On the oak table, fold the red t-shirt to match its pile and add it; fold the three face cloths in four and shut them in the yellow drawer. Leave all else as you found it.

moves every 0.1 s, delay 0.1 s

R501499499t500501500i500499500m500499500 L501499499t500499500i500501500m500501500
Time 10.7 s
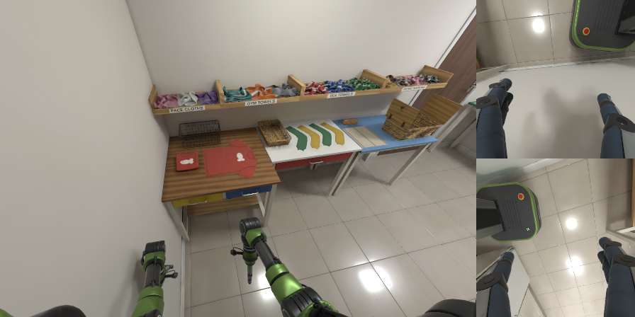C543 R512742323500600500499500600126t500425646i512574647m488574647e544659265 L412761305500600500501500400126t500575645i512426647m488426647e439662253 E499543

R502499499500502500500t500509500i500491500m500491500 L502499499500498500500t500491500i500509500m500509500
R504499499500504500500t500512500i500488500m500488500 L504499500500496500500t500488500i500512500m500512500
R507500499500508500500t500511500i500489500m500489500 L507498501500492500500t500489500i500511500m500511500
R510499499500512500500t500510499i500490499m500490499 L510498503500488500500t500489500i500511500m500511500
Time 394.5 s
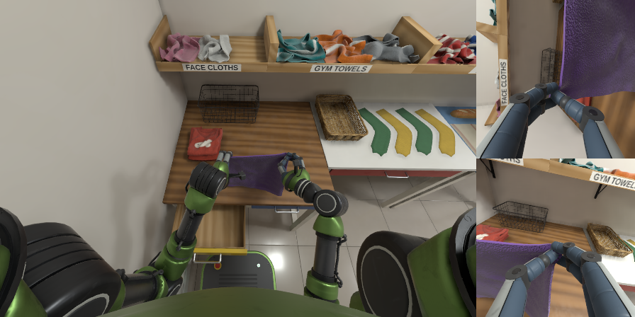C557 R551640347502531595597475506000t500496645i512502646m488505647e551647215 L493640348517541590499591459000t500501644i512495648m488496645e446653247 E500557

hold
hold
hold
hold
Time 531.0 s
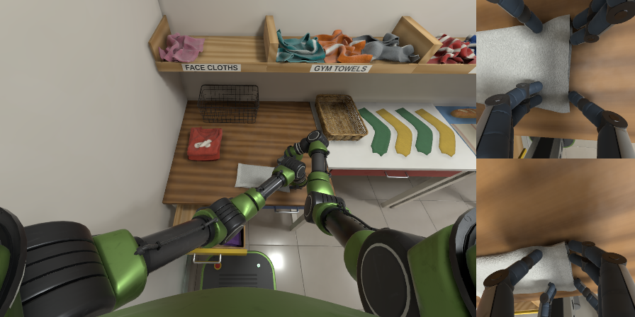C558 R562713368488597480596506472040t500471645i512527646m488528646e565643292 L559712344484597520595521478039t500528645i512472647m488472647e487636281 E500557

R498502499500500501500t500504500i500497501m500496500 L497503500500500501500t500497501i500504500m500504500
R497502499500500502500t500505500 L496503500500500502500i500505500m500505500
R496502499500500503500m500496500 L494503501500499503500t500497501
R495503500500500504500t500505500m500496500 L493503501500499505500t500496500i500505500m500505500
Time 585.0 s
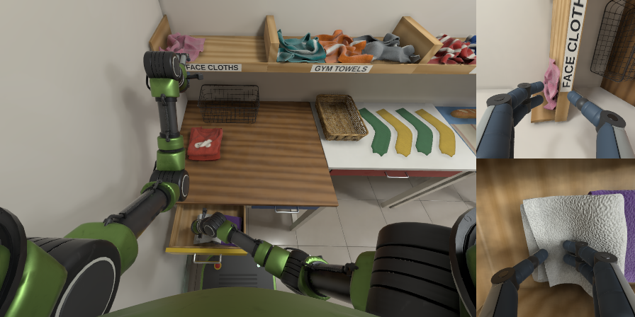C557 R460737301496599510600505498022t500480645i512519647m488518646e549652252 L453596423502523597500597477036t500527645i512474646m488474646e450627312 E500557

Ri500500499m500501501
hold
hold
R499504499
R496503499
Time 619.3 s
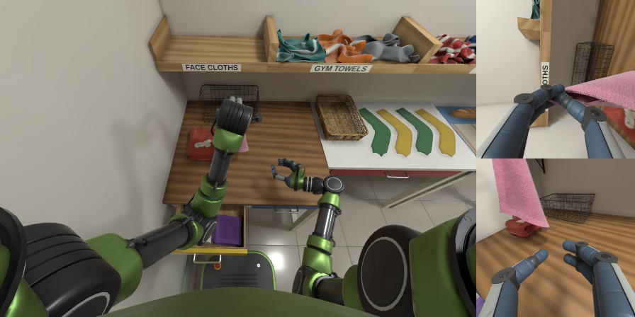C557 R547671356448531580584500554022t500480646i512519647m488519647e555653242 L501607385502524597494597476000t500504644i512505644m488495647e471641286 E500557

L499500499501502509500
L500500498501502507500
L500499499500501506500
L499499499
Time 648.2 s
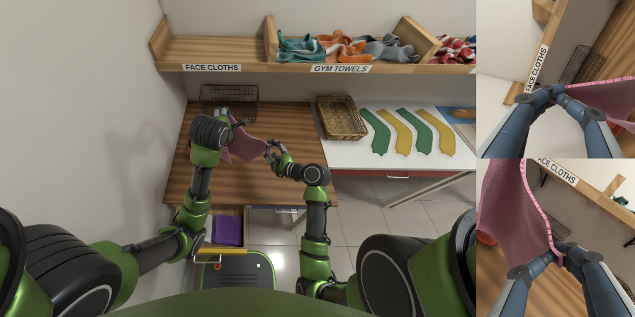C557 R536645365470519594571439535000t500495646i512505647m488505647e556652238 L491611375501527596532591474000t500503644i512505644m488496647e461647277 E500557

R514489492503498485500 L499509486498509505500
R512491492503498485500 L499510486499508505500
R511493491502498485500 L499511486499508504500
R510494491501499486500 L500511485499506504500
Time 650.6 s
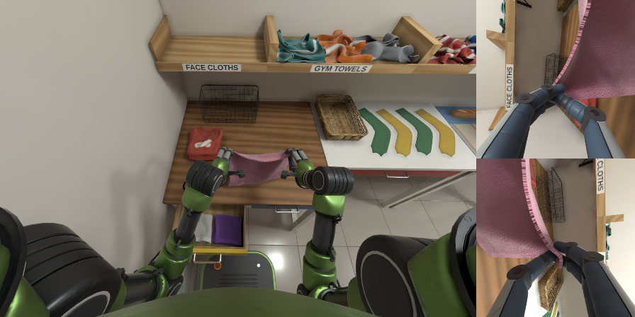C557 R552637348482536592501407536000t500496646i512505647m488505647e556652234 L494637350522537590499593463000t500502643i512505644m488496647e446653247 E500557

hold
hold
L500500499
hold
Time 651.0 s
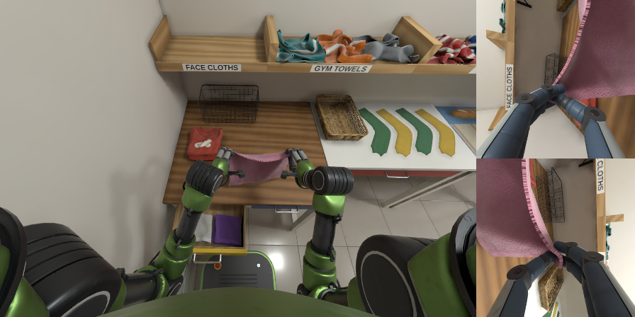C557 R552637348482536592501407536000t500496646i512505647m488505647e556652234 L494637350522537590499593463000t500502643i512505644m488496647e446653247 E500557

hold
hold
hold
hold
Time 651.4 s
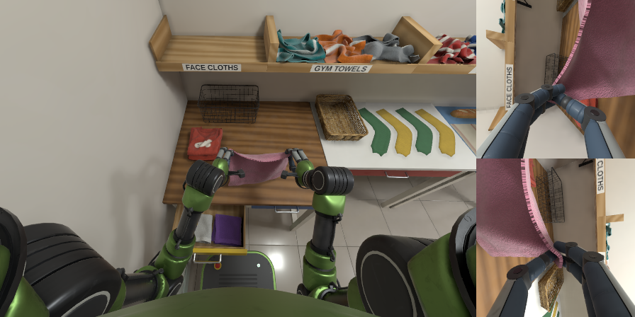C557 R552637348482536592501407536000t500496646i512505647m488505647e556652234 L494637350522537590499593463000t500502643i512505644m488496647e446653247 E500557

hold
hold
hold
hold
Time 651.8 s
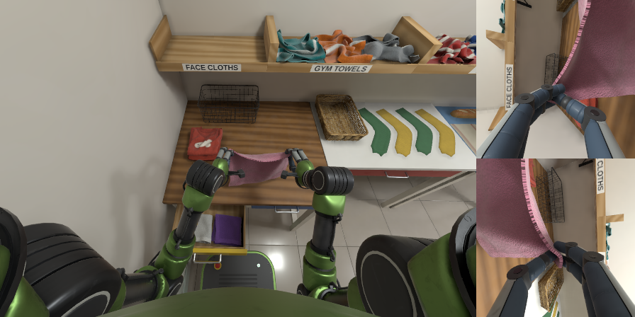C557 R552637348482536592501407536000t500496646i512505647m488505647e556652234 L494637350522537590499593463000t500502643i512505644m488496647e446653247 E500557

hold
hold
hold
hold
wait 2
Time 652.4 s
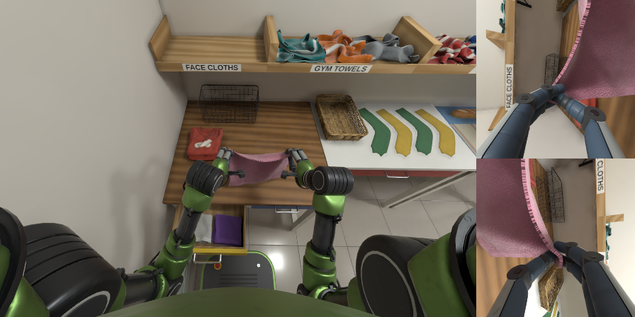C557 R552637348482536592501407536000t500496646i512505647m488505647e556652234 L494637350522537590499593463000t500502643i512505644m488496647e446653247 E500557

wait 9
R500501498500501499500 L500501498499500500500
R502503497499501499500 L500503497498499501500
R503506496497502499500 L500505497497498501500
R504508496496502499500 L500507496497498501500
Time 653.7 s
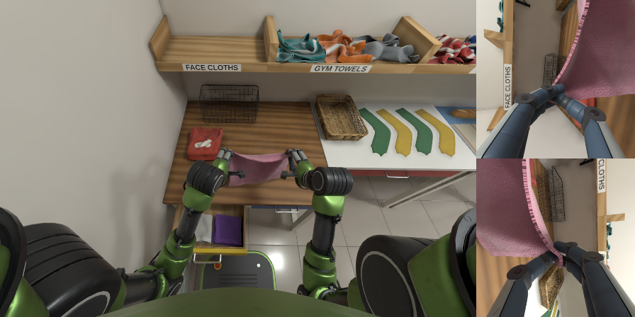C557 R552638348483536592501407537000t500496646i512505647m488505647e556652234 L494638349522538590499592461000t500502643i512505644m488496647e446653247 E500557

R504510496495503499500 L500510496496497501500
R504511496495503499500 L500512496495497502500
R502512496495502499500 L500513496495498501500
R501513496495501499500 L500513497495499501500
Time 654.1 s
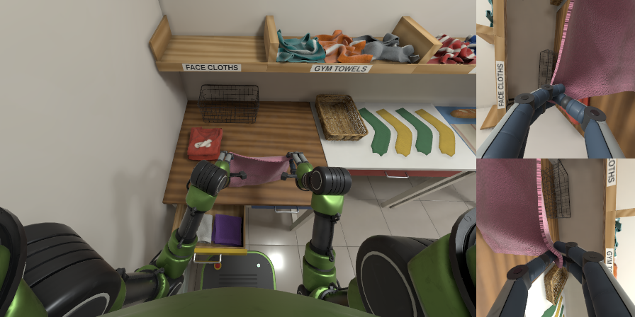C557 R554642347486542590501409542000t500496646i512505647m488505647e556652234 L494642348518543588499590456000t500502643i512505644m488496647e447653248 E500557

R500513497495500499500 L500513497495500500500
R500512498496500500500 L499511498496500500500
R499509498497500500500 L499509498497500500500
R500506499498500500500 L500507499497500500500
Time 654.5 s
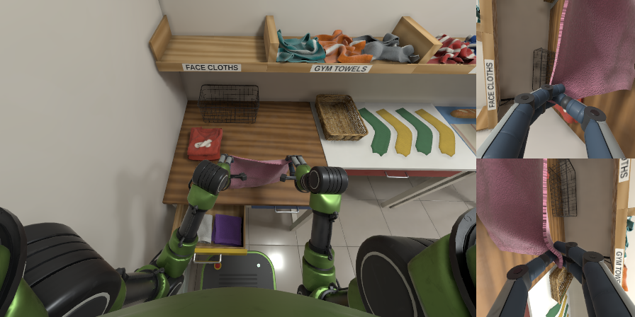C557 R554647346487547587501412547000t500496646i512505647m488505647e556652234 L494647348517548586499588452000t500502643i512505644m488496647e447653248 E500557

R500504499 L500504499
R500501499
hold
hold
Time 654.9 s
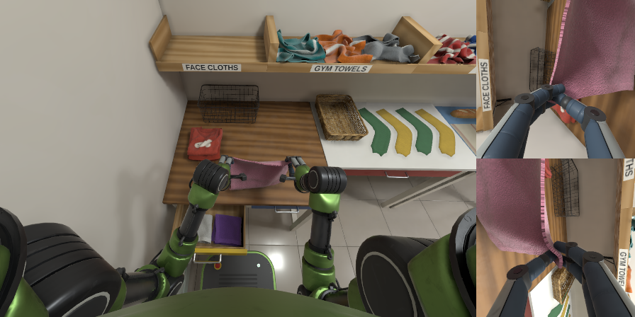C557 R554648346487548587501413549000t500496646i512505647m488505647e556652234 L494648348517550585499586450000t500502643i512505644m488496647e447653248 E500557

hold
hold
hold
hold
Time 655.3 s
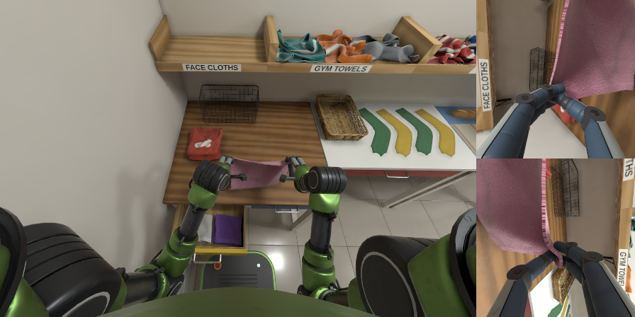C557 R554648346487548587501413549000t500496646i512505647m488505647e556652234 L494648348517550585499586450000t500502643i512505644m488496647e447653248 E500557

hold
hold
hold
hold
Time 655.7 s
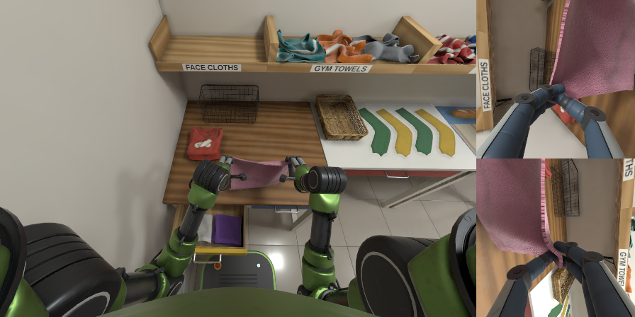C557 R554648346487548587501413549000t500496646i512505647m488505647e556652234 L494648348517550585499586450000t500502643i512505644m488496647e447653248 E500557

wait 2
R500501502 L500499502
R500502505 L500498505
R500503510 L500497510
R500503514 L500497514
R500503518 L500498518
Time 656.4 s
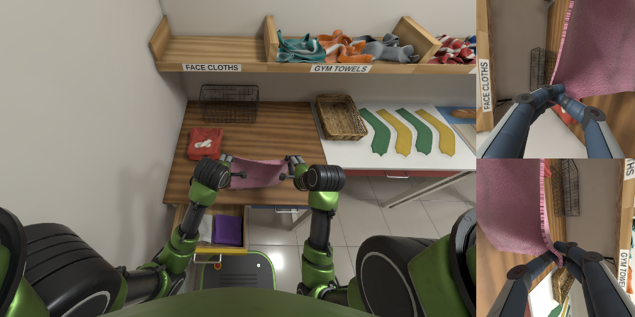C557 R554649349487548587501413549000t500496646i512505647m488505647e556652235 L494648350517550585499586450000t500502643i512505644m488496647e448653250 E500557

R500503520499500500500 L500499520
R500502521 L500499521
R500501522498500500500 L500500521499500500500
R500500522 L500500521
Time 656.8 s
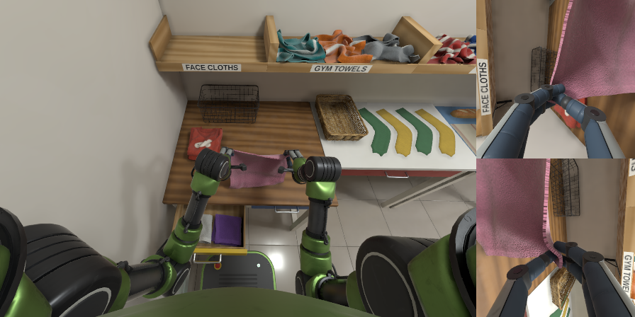C557 R554650356487549586501413549000t500496646i512505647m488505647e557653242 L494647358517550585499586450000t500502643i512505644m488496647e451652255 E500557

R500500522 L500501522498500500500
R500501522499500500500 L500501522
R500501522498500500500 L500501522498500500500
R500501522 L500501522
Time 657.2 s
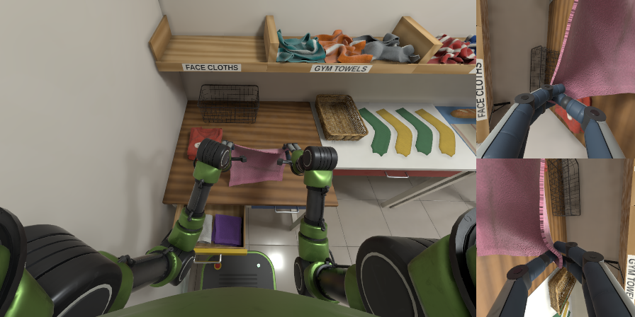C557 R554651364487550585501414551000t500496646i512505647m488505647e557653251 L494648366517552584499585448000t500502643i512505644m488496647e454652262 E500557

R500501521498500500500 L500502522498500500500
R500501521498500500500 L500503521498500500500
R500501521498500500500 L499503521498500500500
R500501520498500500500 L500504519498500500500
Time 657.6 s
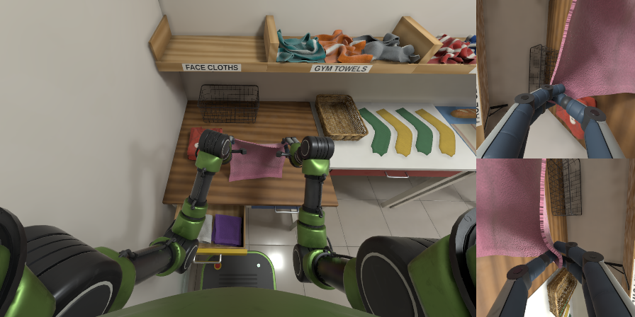C557 R554652372487553584501415553000t500496646i512505647m488505647e558652260 L494649374517554583499584446000t500502643i512505644m488496647e456650269 E500557

R500502518498500500500 L500504517498500500500
R500502514 L500503514
R500501510499500499500 L499502510499500500500
L499500506
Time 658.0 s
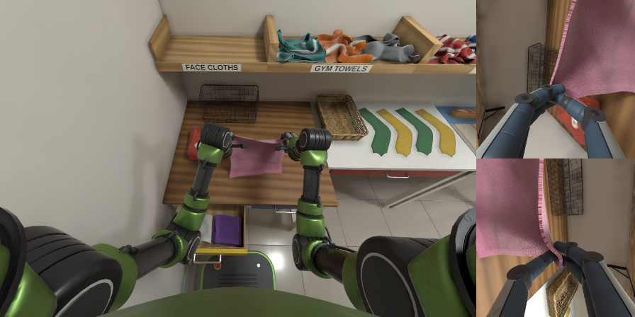C557 R555653378487555583502417555000t500496646i512505647m488505647e558651267 L495651380517556581499583444000t500502643i512505644m488496647e457648274 E500557

hold
hold
hold
hold
L500500499
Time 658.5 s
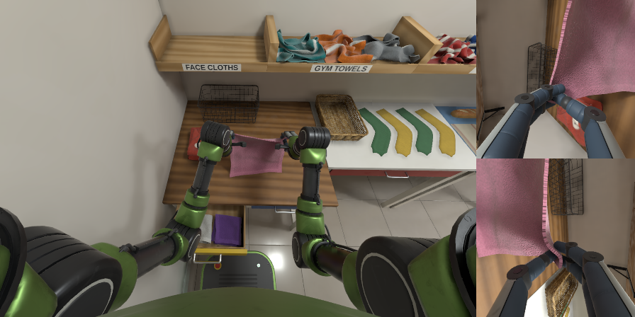C557 R555653379487555583501417555000t500496646i512505647m488505647e558650268 L494651381517556581499583444000t500502643i512505644m488496647e458648276 E500557

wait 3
L500499503
R500500500 L500499508
R500501500499500500500 L500500514499500500500
R500503501 L500500517
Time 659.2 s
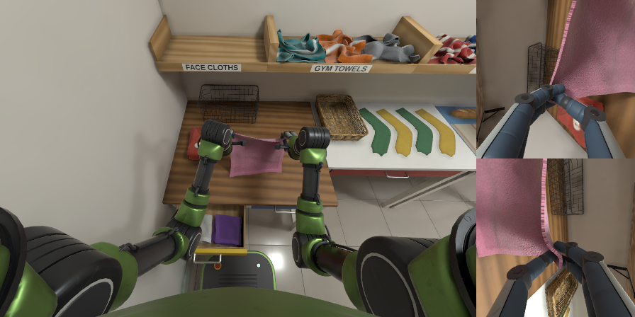C557 R555653380487555583501417556000t500496646i512505647m488505647e558650268 L495651383517556581499582443000t500502643i512505644m488496647e458648277 E500557

R500505502499500500500 L500502517499500500500
R500509504498500500500 L499504515498500500500
R500513506498500500500 L499511512
R499518509497500500500 L499517510497500500500
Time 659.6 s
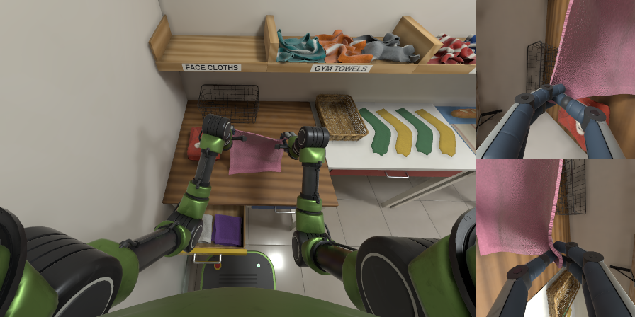C557 R555656381487557581501418557000t500496646i512505647m488505647e558650269 L495652389517558580499581442000t500502643i512505644m488496647e459646282 E500557

R499521511497500500500 L500523508497500500500
R500523513497500500500 L500525507497500500500
R500522514497500500500 L500525508497500500500
R500520514496500500500 L500522510496501500500
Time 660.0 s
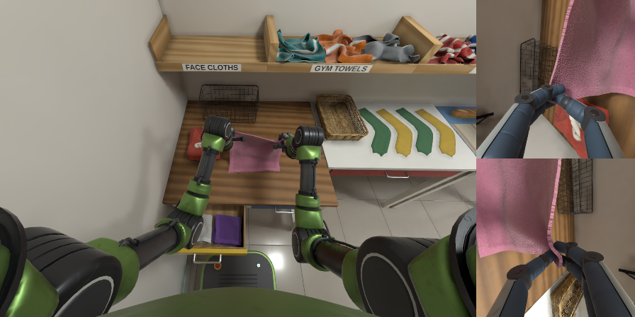C557 R555663385487560579501420560000t500496646i512505647m488505647e558650271 L495661392517560578499579439000t500502643i512505644m488496647e459645283 E500557

R500518515496500500500 L500520512496500500500
R500518516496500500500 L499519513496500500500
R500517517496500500500 L499518514496500500500
R500515518496500500500 L499518514496500500500
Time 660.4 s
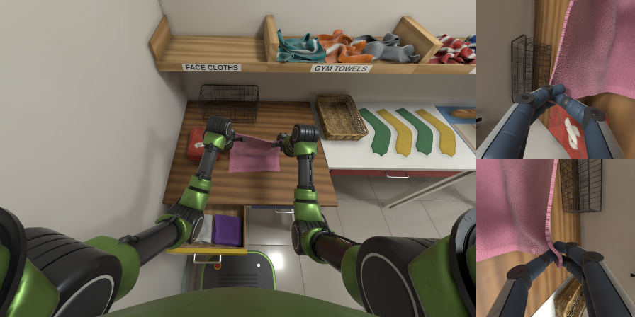C557 R555671391487563576501423564000t500496646i512505647m488505647e559648276 L495668397517564575498576435000t500502643i512505644m488496647e460643287 E500557

R500514518496500500500 L500516515496500500500
R500513518496500500500 L500515515496500500500
R500512519496500500500 L500513516496500500500
R500511520496500500500 L500513516496500500500
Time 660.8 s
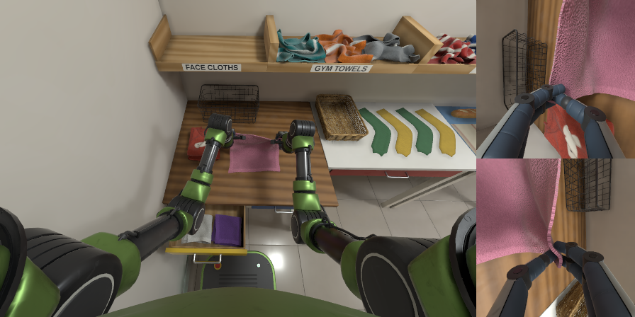C557 R555676398486567573502427568000t500496646i512505647m488505647e559645283 L495675402517568571498573431000t500502643i512505644m488496647e461640292 E500557

R500511521496500500500 L500512517496500500500
R500510521496500500500 L500511517496500500500
R500509522496500500500 L500511517496500500500
R500508522497500500500 L500510518496500500500
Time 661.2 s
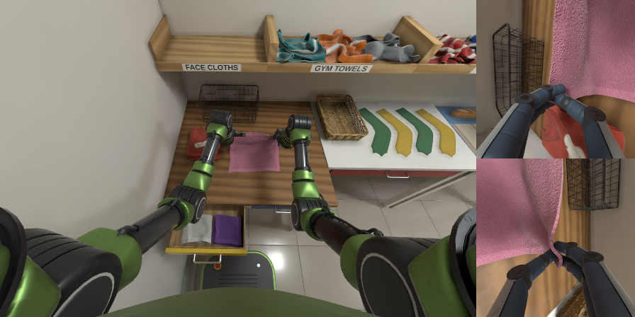C557 R555680405486571569502430571000t500496646i512505647m488505647e559641292 L495679409517571568498569428000t500502643i512506644m488496647e462636299 E500557

R500506521497500500500 L500508517
R500505519497500500500 L500506516497501500500
R500503516497500500500 L499504512
R500502511 L499503509498500500500
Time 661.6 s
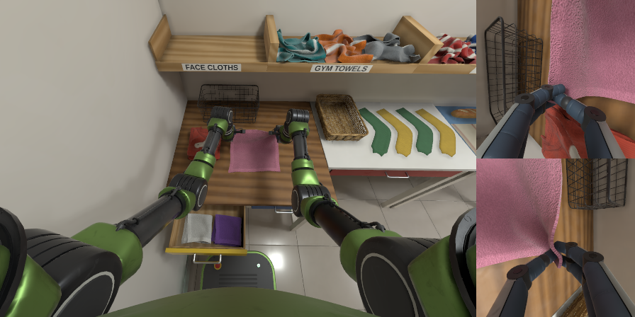C557 R555683413486573567502433574000t500496646i512505647m488505647e560636301 L495683415517574565498566425000t500502643i512506644m488496647e463630307 E500557

R499500506
R499499502
hold
hold
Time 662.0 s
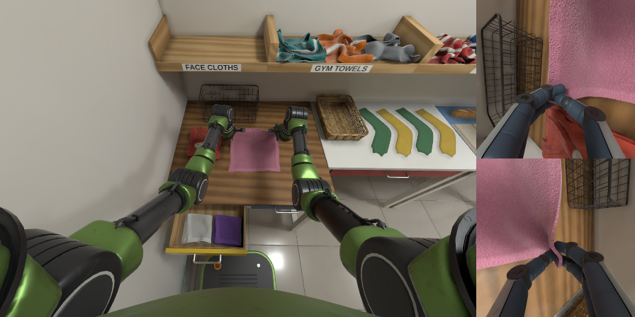C557 R555684415486574566502434575000t500496646i512505647m488505647e560633305 L495684416517575564498565424000t500502643i512506644m488496647e464626310 E500557

hold
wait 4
R500499495 L499499495
R499499491 L499499491
R499500485 L498500485
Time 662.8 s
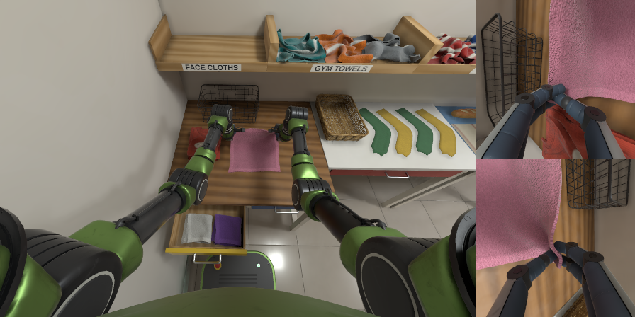C557 R555684415486574566502434575000t500496646i512505647m488505647e560633305 L495683416517575564498565424000t500502643i512506644m488496647e464627310 E500557

R498500481501500500500 L498500480501500500500
R498500477502500500500 L498500476502500500500
R498501475 L498501474
R498502474 L498502473
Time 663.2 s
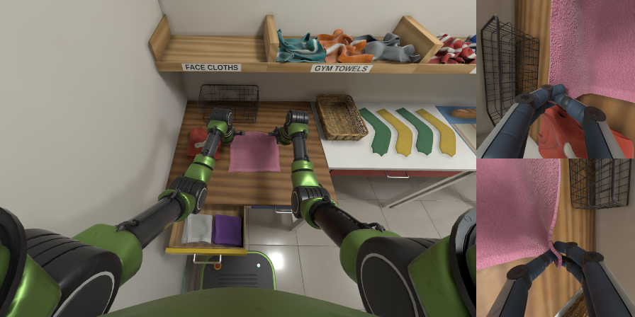C557 R555684409486573566502433574000t500496646i512505647m488505647e559637299 L495684410516574565498566425000t500502643i512506644m488496647e463632304 E500557

R499503474501500500500 L499503473501500500500
R499505474 L499505473
R499506474 L499506474
R499508475 L499508474
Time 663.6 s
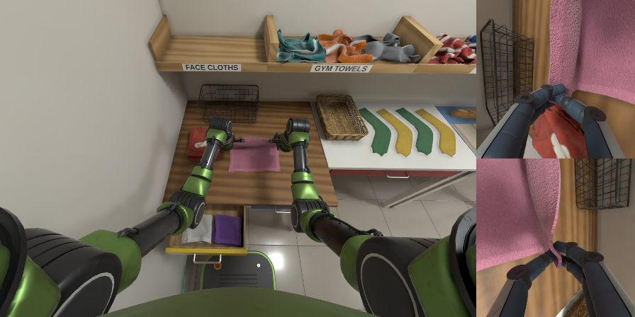C557 R555685401486573567502432573000t500496646i512505647m488505647e559642290 L494685401516574566498567426000t500502643i512506644m488496647e461639295 E500557

R499509475 L499509474
R499511476 L499511474
R499511476 L499511475
R500512476 L499512476
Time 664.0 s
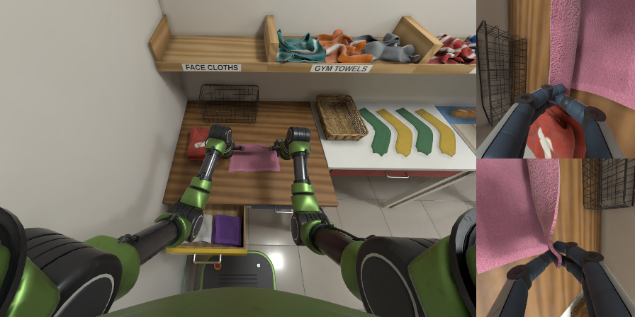C557 R554689392486572568502432573000t500496646i512505647m488505647e559646281 L494688393516574566498567426000t500502643i512506644m488496647e459643287 E500557

R500513477 L499513476
R500514478 L499515477
R499515479 L500515477
R499516479 L500516479
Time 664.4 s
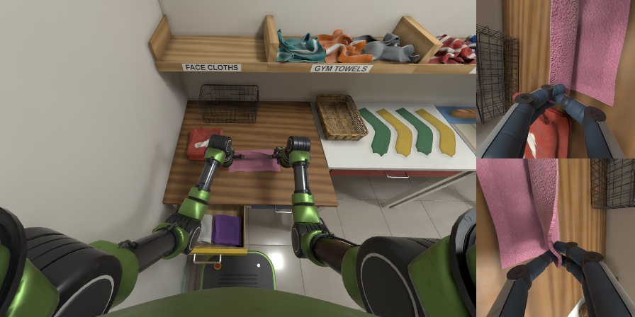C557 R554693384486572568502432573000t500496646i512505647m488505647e558649273 L494693385516574566498567426000t500502643i512506644m488496647e457647279 E500557

R499517480 L499517479
R499517482 L499517481
R500516485 L499516484
R500513489 L500513487
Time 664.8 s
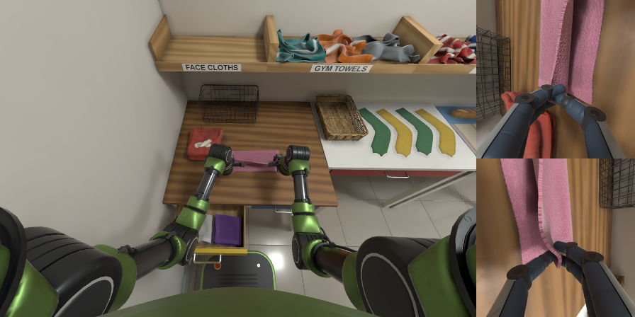C557 R554699378486572568502432573000t500496646i512505647m488505647e558651267 L494699378516573566498567426000t500502643i512506644m488496647e456649272 E500557

R500510492 L500510491
R499506495 L499506494
hold
hold
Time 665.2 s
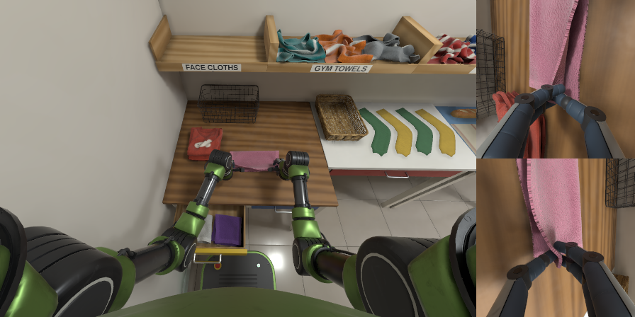C557 R554704375486572567502432573000t500496646i512505647m488505647e558651264 L494703374516573566498567426000t500502643i512506644m488496647e455650269 E500557

R500499499 L500499499
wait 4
R501499499
hold
hold
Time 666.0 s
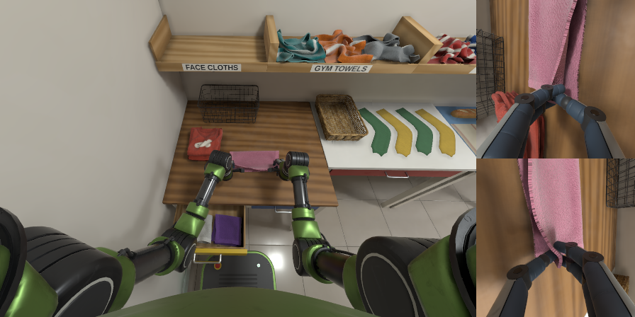C557 R554704375486572567502432573000t500496646i512505647m488505647e558651263 L494703374516574566498567426000t500502643i512506644m488496647e455650269 E500557

hold
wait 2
L499500499501501500500
R499500499501500499500 L499500498502502501500
R499500498 L499501496504504503500
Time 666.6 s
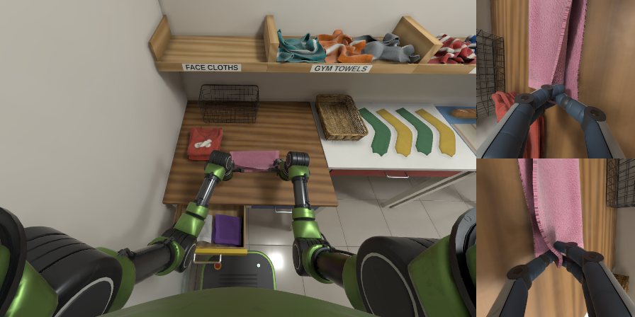C557 R554704375486572568502432573000t500496646i512505647m488505647e558651263 L494704374517573566497567426000t500502643i512506644m488496647e455650269 E500557

R499501497502500500500 L500501495505505505500
R500501497502500500500 L500501495505505506500
R500502496502500500500 L500501495506506506500
R500502496 L500502495506506506500
